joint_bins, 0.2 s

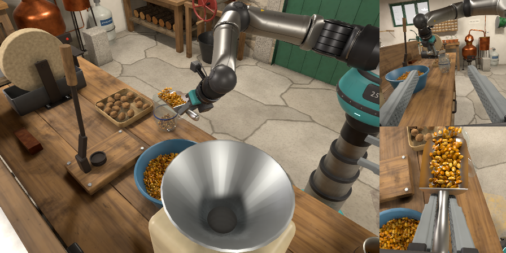R joints 112 62 -121 102 -112 101 146, 393 -436 183, -3 -62 -79, -95 27 -18, 17. L joints -12 18 14 133 -69 79 -57, 258 48 240, 13 -99 7, -99 -13 1, 80. Torso joints 284. Camera 872 42 723, -54 -52 -67, -68 73 -1

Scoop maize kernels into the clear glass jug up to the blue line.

130 132 137 105 144 122 119 0 128 128 128 128 128 128 128 255 128
